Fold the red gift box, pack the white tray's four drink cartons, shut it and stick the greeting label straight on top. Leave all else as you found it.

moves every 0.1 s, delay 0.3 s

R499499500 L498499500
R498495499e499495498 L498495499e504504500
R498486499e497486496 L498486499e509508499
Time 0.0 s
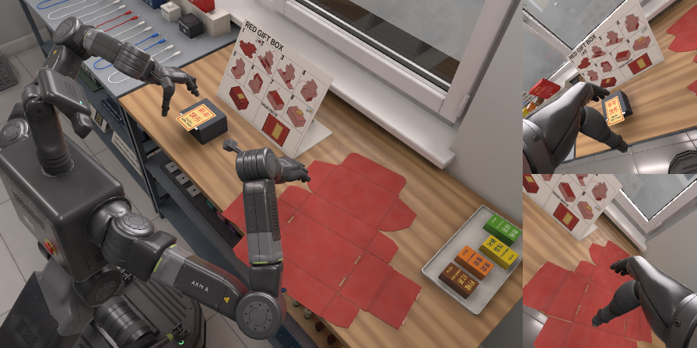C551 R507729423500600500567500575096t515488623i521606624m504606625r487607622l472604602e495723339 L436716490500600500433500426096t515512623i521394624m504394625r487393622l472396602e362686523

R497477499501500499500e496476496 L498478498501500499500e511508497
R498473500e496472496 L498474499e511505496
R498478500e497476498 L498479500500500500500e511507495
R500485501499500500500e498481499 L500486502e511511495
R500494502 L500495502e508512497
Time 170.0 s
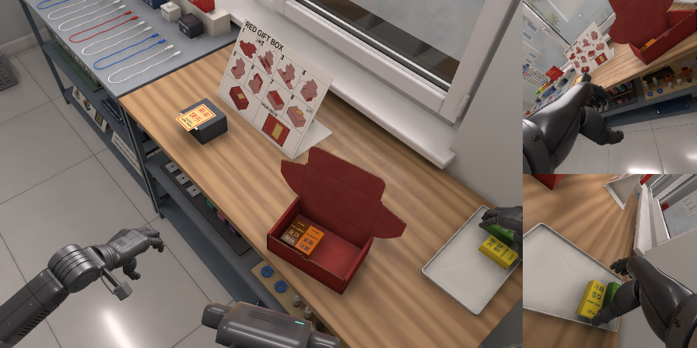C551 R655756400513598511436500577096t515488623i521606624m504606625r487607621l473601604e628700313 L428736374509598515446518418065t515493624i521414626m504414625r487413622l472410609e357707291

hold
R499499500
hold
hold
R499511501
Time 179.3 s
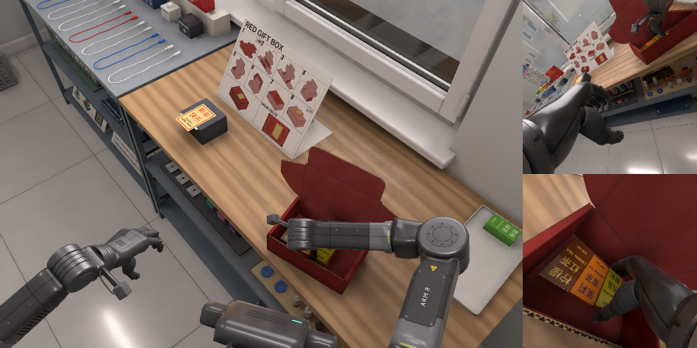C551 R537770402514598490557500582093t515493625i521601626m504601625r487602621l473601604e587696361 L427736374510598515446518418065t515493624i521414626m504414625r487413622l472410609e357707291

R508449489497499495500t500497499i500502499m500503500r501503500l500503499
R515464480493498490500e502473493
R524481471490498486500t500497499i500503499m500503500r500503500l499503498e500469491
R533491464488498483500i500503499r500502500l499503498e500467489
R538495460489497484500i500501500m500501500r500501500e506471485
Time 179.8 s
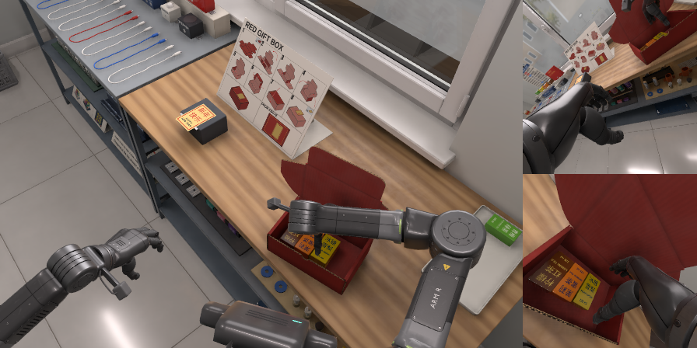C551 R540748399520597487556500583096t515491624i521602625m504603626r488604621l473601604e589684358 L427736374510598515446518418065t515493624i521414626m504414625r487413622l472410609e357707291

R544497459491496487500t500499500i500501500m500502500r500502500l499504498e521483479
R548499461495496492500r500501500e535496472
R553500464498495497500e549504460
R556500467499494499500l500501499e555512450
R557500475499491500500e556520441
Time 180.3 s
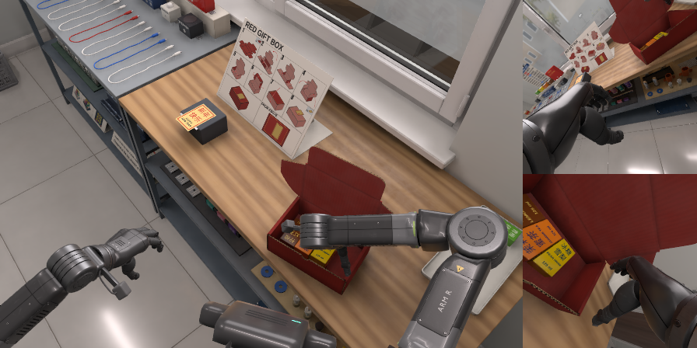C551 R559745381542587475551500586096t515488623i521606624m504606626r488607621l472603603e596673349 L427736374510598515446518418065t515493624i521414626m504414625r487413622l472410609e357707291

R556501485499489500500e555535435
R553501504500486500500l500500501e546545437
R552501522500485499500l501499501e534547446
R550499536500485499500l501500500e521536459
R548499541500486499500l500501500
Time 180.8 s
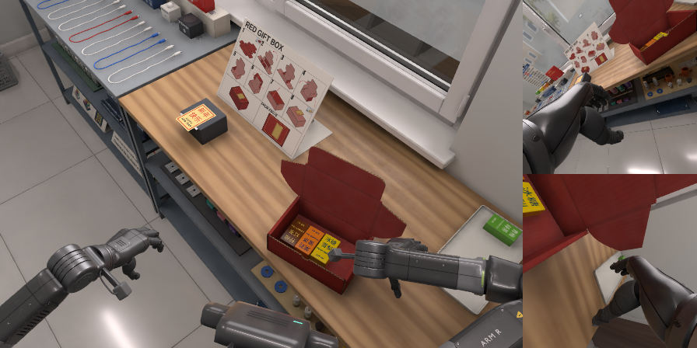C551 R586746372545587481537501593096t515488623i521605624m504607626r488607621l472605602e622686322 L428736374510598515446518418065t515493624i521414626m504414625r487413622l472410609e357707291

R546499543501485500500
R546499542501484500500
R547498540501483500500
R548499538501482500500
R550500534501481500500
